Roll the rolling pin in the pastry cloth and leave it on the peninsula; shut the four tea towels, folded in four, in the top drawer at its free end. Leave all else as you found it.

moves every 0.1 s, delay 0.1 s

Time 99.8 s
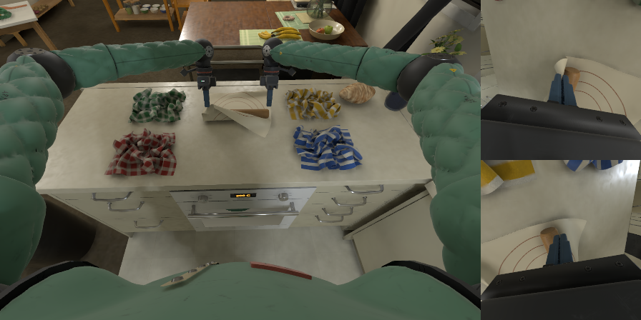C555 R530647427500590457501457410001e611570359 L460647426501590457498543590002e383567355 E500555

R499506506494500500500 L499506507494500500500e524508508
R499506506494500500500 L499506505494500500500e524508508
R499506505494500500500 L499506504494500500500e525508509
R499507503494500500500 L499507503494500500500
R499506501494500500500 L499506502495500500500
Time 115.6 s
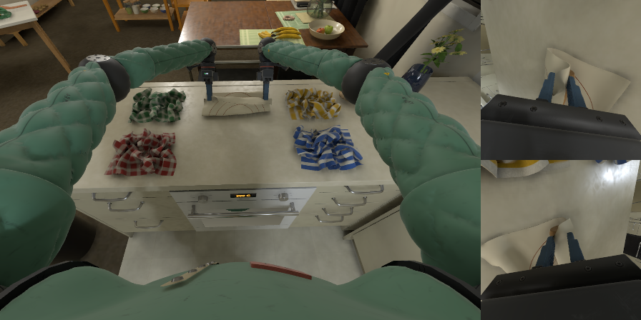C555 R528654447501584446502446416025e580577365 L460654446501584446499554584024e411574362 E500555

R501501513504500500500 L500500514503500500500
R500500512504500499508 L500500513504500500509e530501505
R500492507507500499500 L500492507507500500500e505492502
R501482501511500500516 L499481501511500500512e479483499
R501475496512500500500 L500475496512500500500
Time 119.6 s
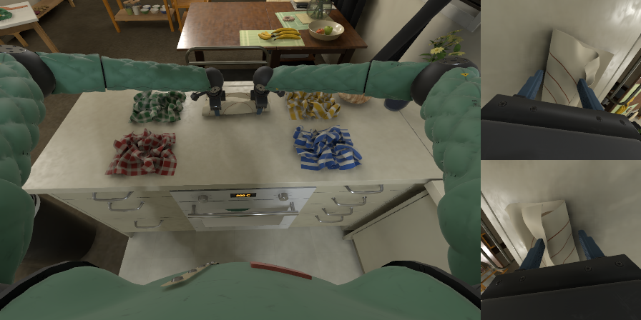C555 R519660442497593538508538408066e621570355 L469658437497592539491461591067e372563351 E500555

hold
hold
R499500500500499500483 L499516498496500500481
hold
hold
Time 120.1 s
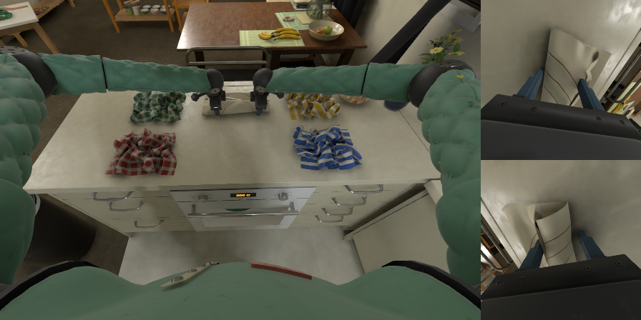C555 R519662443496592538509538408067e620572355 L469657439497591542491458590059e372564351 E500555

R500501500 L500500502501500500509
hold
L500501501
hold
hold
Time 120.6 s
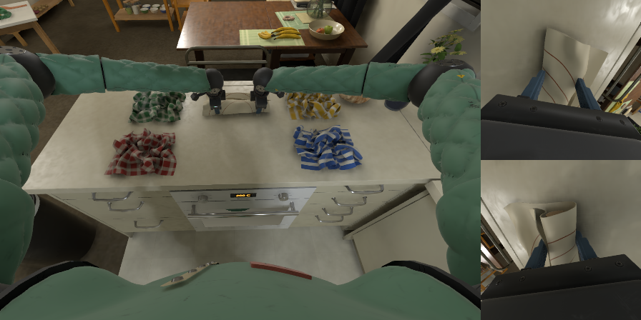C555 R519662442496593538509538408052e620571354 L469657438497590543491456590060e372563350 E500555

hold
R500499498500500500506 L500497499499500500506
L500495501499500500507
R500499499500501500500 L500496502499501500500
R501500499500502500500 L501499501498503500500
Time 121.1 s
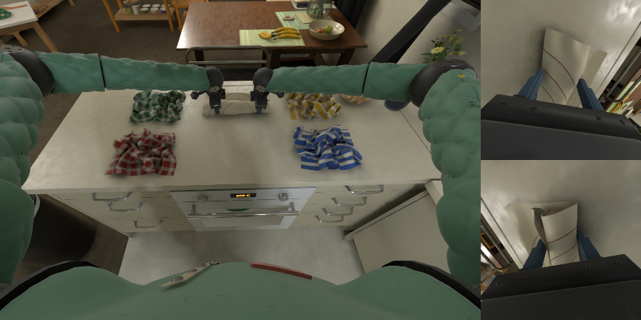C555 R519662442496593538508538408058e620571354 L469656439497591542491458590067e372563350 E500555

R500500499500503500500 L501501501497504500500
R500500499500503500500 L500501502497504501500
R500500499500504500500 L500501501497503501500
R501500499500504499500 L501501501497503500500
L500501500498502500500
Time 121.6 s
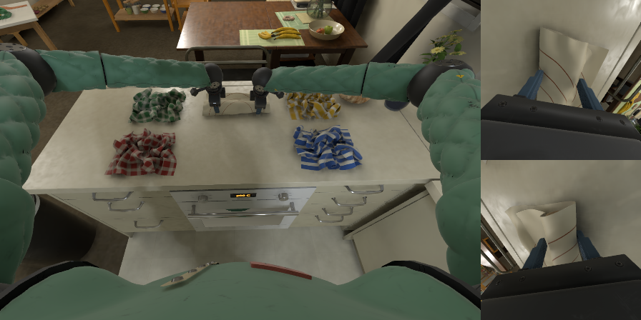C555 R519661442499593538503538407058e620571355 L469656440499593537497463593067e373562350 E500555

hold
hold
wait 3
R500501500 L500502500
hold
hold
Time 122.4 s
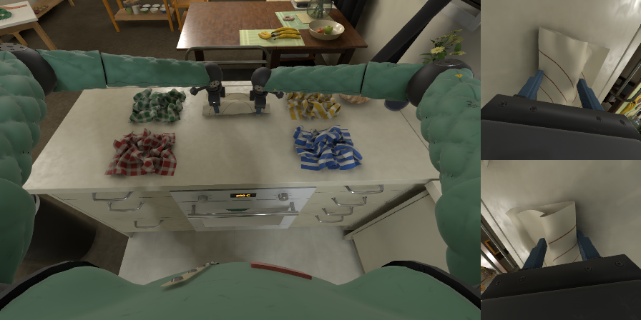C555 R519662442500593538502538407058e619571355 L469657440499593536498464593067e373562351 E500555

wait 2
L500501499
L501503500
L501505501
L500505501
L500504501501500500500
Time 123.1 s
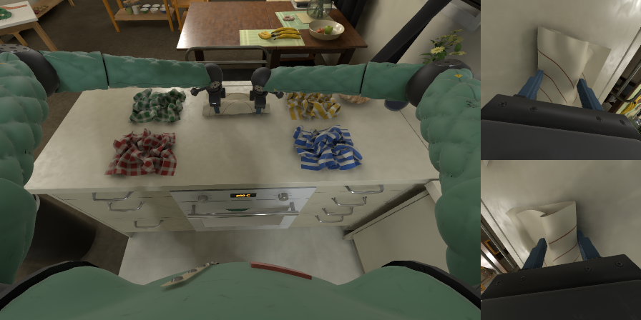C555 R519662442500593538502538407058e619571355 L470658441499593536498464593067e374563351 E500555

L500504501
L500506501
L500507502
L500505502
L500505501501500500500
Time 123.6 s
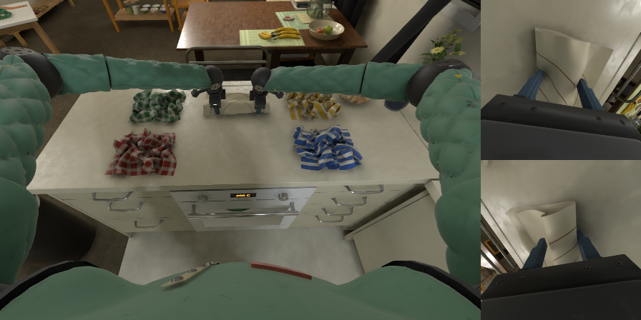C555 R519662442500593538502538407058e619571355 L469660442499593537498463593067e375565351 E500555

L500504500
hold
hold
hold
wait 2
R499490496495500501500 L500498498494500500512e509497505
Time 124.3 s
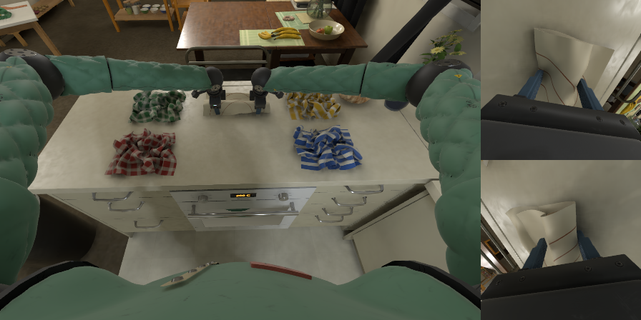C555 R519662442500593538502538407058e619571355 L469661443499593537498463593067e375565351 E500555

R499480494491500501503 L499495496489500500523
R499474494489500500500 L499492496486500500500
R499478493488500500490 L499493495486501500508
R497485501488500500500 L498496497488500500500
R496493509489501500475 L496500497491500500506
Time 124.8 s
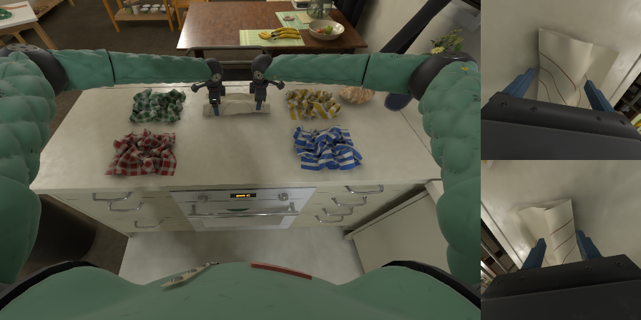C555 R518652440499598522502522402055e617566357 L469659441500598518499482598097e379564353 E500555

R494499513490500500500 L496502498492500500500
R494499514491500500488 L496503498492500500507
R495498514491500500500 L497503497492500500500
R495498512491500500500 L496503497493500500500
R497501508 L498503498495500500500e509504503
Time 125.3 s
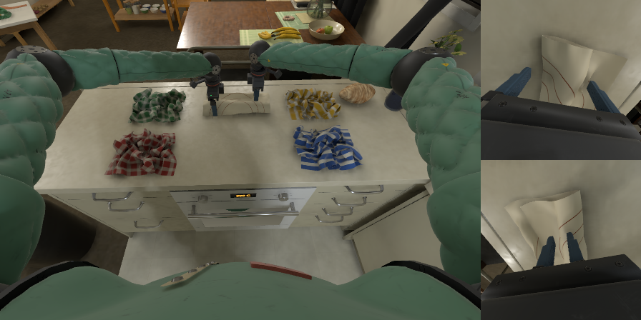C555 R516651447499600505502505400024e607567360 L467660441500600504499496600110e381565354 E500555

R499504502498500500500 L499505499e510504504
R501505499 L501506499e509505503
R501504499 L500506498
hold
R500502499
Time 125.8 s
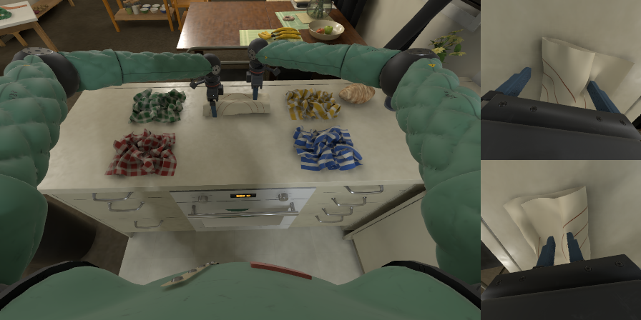C555 R515652449499600500502500400024e603569362 L467663440500600500499500600110e382567355 E500555

hold
hold
L500501499
L500503499
L500505499
L500505499
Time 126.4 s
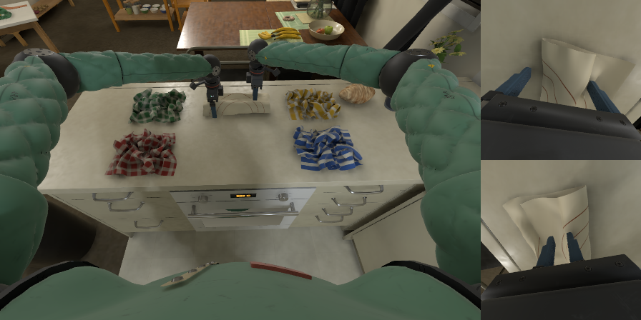C555 R515653449499600500502500400024e603569362 L466663440500600500499500600110e383567355 E500555

L500505499
L501506499
L501506499
hold
L500500499
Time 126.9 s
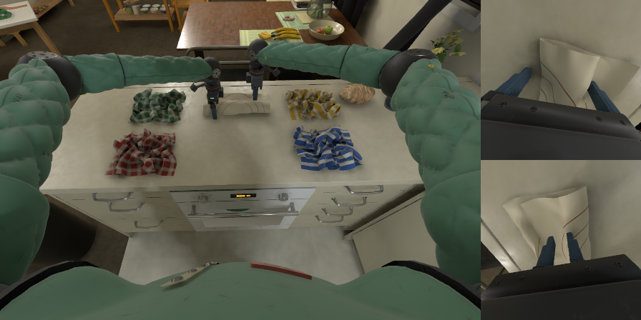C555 R515653449499600500502500400024e603569362 L466666441500600500498500600110e383568355 E500555

hold
hold
hold
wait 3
R501501498
R501502498500500499500
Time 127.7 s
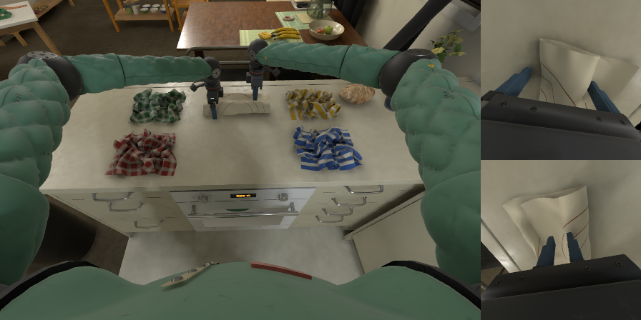C555 R515653449499600500502500400024e603569362 L466666441500600500499500600110e383568355 E500555

R501503498
R500503499
R500503499
R500502499
R500502499
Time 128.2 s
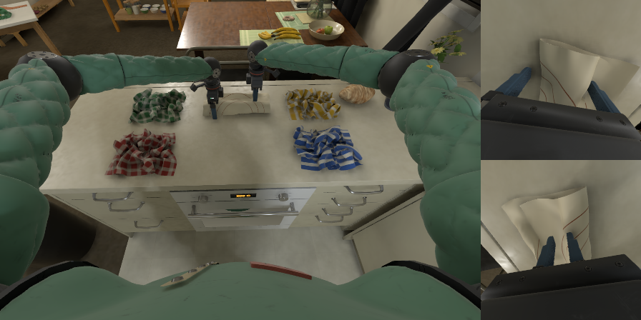C555 R515654449500600500502500400024e602570362 L466666441500600500499500600110e383568355 E500555

R501502499
R501503498
R501502496
R500502493
R500501491
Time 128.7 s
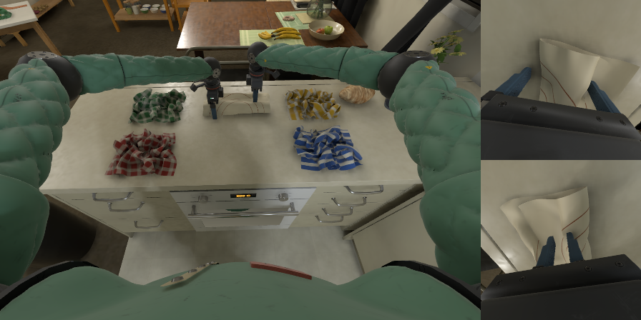C555 R515655448500600500502500400024e603570362 L466666441500600500499500600110e383568355 E500555

R500502489
R500502489
R500503489
R501503489
R501503488
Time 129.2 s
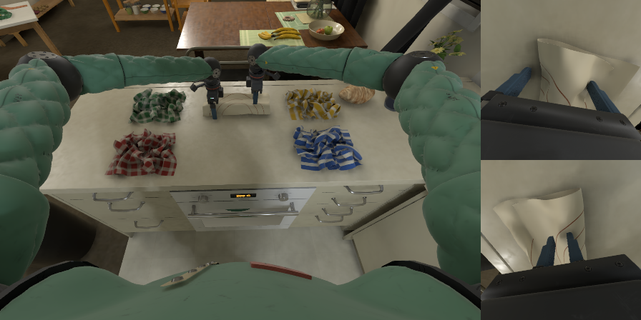C555 R515655444500600500502500400024e606570361 L466666441500600500499500600110e383569355 E500555

R501502491
hold
hold
R500502498
hold
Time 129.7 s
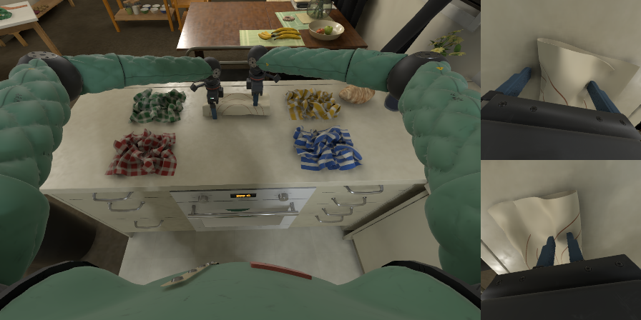C555 R515655441500600500502500400024e608570360 L466666441500600500499500600110e383569355 E500555

L498493497500500500495
L493481495
L489470494500500500493
L488467494
L492470489502499500490e485484494
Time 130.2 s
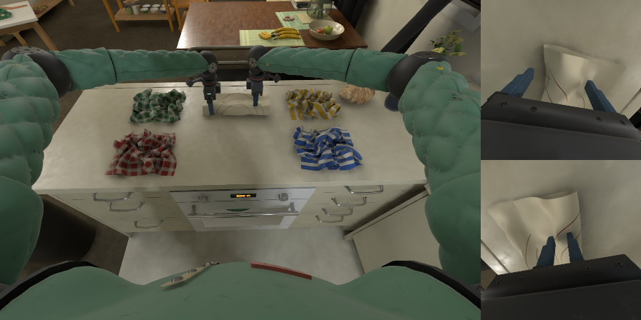C555 R515655441500600500502500400024e608570360 L463657439500600500499500600100e379565353 E500555

L496477481507499500500e480484491
L500481475510500500490e478486489
L500482473511500500500
L500486478509500500500
L500494489
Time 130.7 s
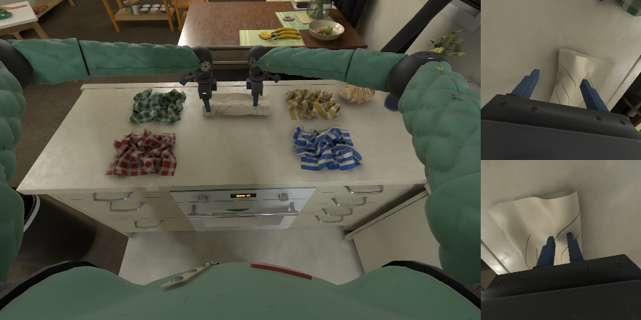C555 R515655441500600500502500400024e608570360 L462645428500599515498485599080e367556347 E500555

L501499497
hold
hold
hold
hold
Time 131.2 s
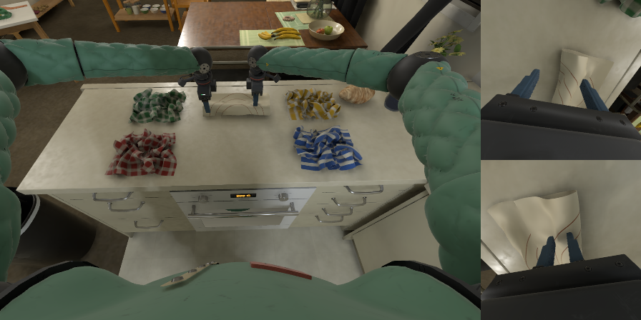C555 R515655441500600500502500400024e608570360 L462644427500599517498483599080e364555346 E500555

R500502498
R500502494
R500502491
R500503489
R501503489
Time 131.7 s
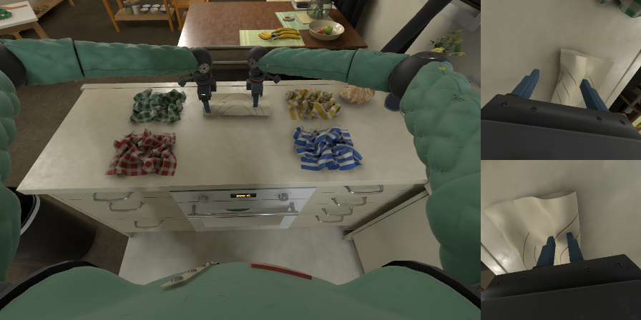C555 R515655439500600500502500400024e609569360 L462644427500599517498483599080e364555346 E500555

R501503489
R501503489
R501503489
R501503490
R500501490
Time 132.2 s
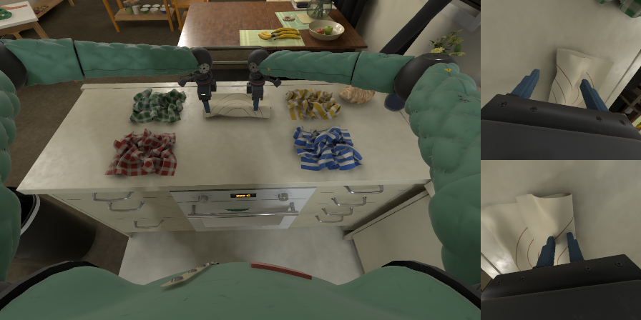C555 R515655434500600500502500400024e612570359 L462644427500599517498483599080e364555346 E500555

R500501489
R500501488
R501501489
R501502489
R501502489
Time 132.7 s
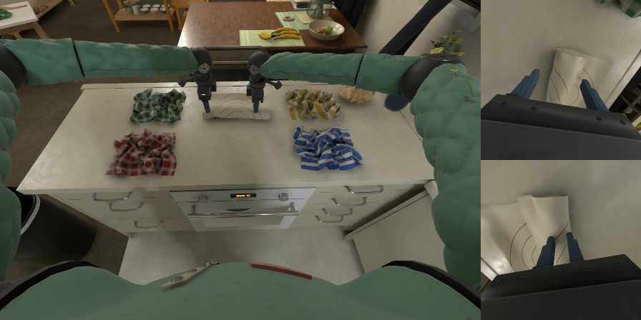C555 R515655429500600500502500400024e615569357 L462644427500599517498483599080e364555346 E500555

R501502489
R500502489
R500502489
R501503489
R501502488
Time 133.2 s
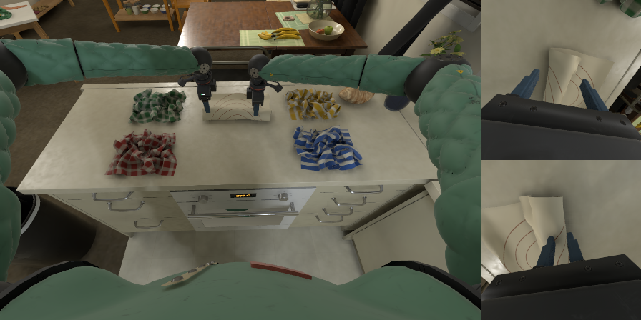C555 R515655424500600500502500400024e617569356 L462644427500599517498483599080e364555346 E500555

R501502489
R501503489
R501503489
R501503489
R500503490
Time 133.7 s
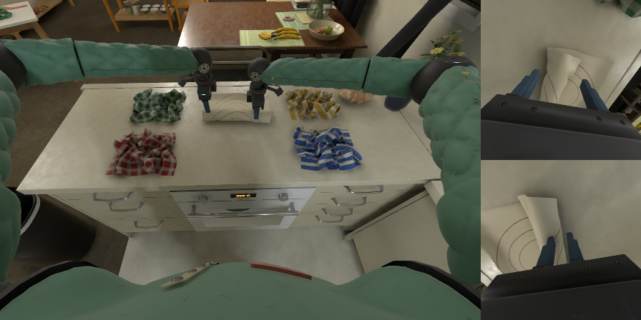C555 R516655419500600500502500400024e620570355 L462644427500599517498483599080e364555346 E500555

R500502493
hold
hold
hold
hold
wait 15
